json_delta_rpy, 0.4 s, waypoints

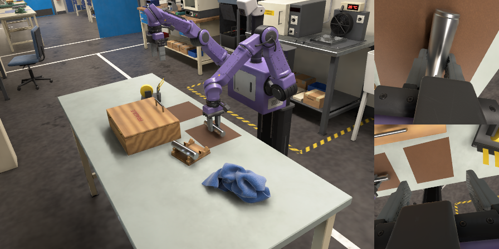R 554 -170 1214, 0 0 -100, 0 -100 0, 94. L 443 169 908, 0 0 -100, -100 -3 0, 32. Base. Camera 1118 1264 1644, -38 -79 -48, -88 47 -8

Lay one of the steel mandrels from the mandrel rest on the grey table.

{"right": {"position": {"x": -1.2, "y": 0.1, "z": 0.5}, "rotation": {"roll": 0.0, "pitch": -0.1, "yaw": 0.0}}, "left": {"position": {"x": -0.6, "y": -0.6, "z": -0.1}, "rotation": {"roll": -0.1, "pitch": 0.0, "yaw": 0.7}, "grip": 0.23}, "base": {"forward": 0.1, "left": 0.0, "turn_left": 0.0}}
